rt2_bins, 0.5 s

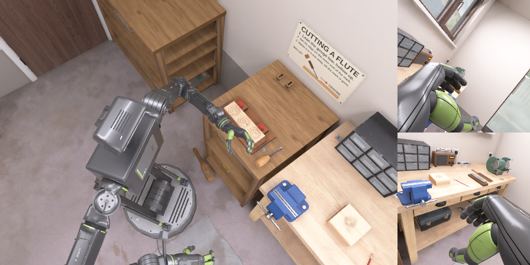R 426 -250 1136, 19 45 -87, 97 4 23, 56, tips 15 11 125, 21 82 125, 4 82 125, -12 82 122, -27 85 109. L 439 176 1133, 36 -93 -3, -88 -32 -35, 60, tips 15 -9 124, 21 -84 125, 4 -85 125, -13 -85 122, -27 -87 109. Base. Camera 456 -287 2278, -17 38 -91, 94 35 -2

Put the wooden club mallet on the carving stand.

0 128 128 128 128 128 128 107 128 128 128 128 128 128 128 128 128 128 128 128 128 128 128 99 201 110 67 182 159 95 128 128 128 128 128 128 128 128 128 128 128 128 128 128 128 128 128 128
